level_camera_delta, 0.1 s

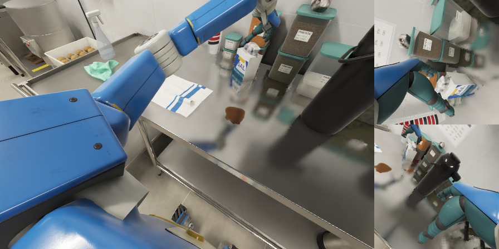R 428 171 96, 1 100 0, 42 -1 91, 96, tips 15 -12 123, 21 106 124, 4 106 125. L 264 258 628, -17 89 41, -92 1 -40, 95, tips 15 8 124, 21 -102 125, 4 -102 125. Base. Head 35 51. Camera 1327, 0 78 63, 100 0 0

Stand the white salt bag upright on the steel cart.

R500500500 L536504514505507503499t500500500i500500500m500499500 B500500500
